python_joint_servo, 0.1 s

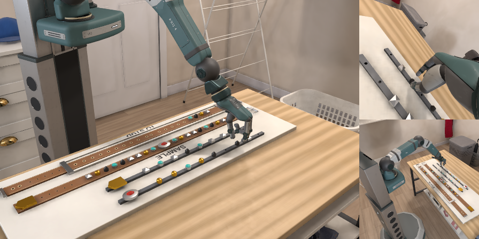R joints 3 72 69 1 0, 762 -17 773, 1 0 -100, 100 -4 1, 11, tips 15 28 124, 15 66 126, 6 43 74. Torso joints 682. Base. Camera 1165 -978 1382, -48 74 -47, 84 55 0
arm.servo_j([0.045, 1.263, 1.198, 0.024, -0.005])
arm.gripper.move(0.011)
arm.move_thumb(0.015, 0.028, 0.124)
arm.move_index(0.015, 0.066, 0.126)
arm.move_middle(0.006, 0.043, 0.074)
torso.move(0.682)
base.move(0.000, 0.000, 0.000)

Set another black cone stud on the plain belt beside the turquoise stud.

arm.servo_j([0.046, 1.269, 1.196, 0.020, -0.006])
arm.move_index(0.015, 0.065, 0.126)
arm.move_middle(0.006, 0.044, 0.074)
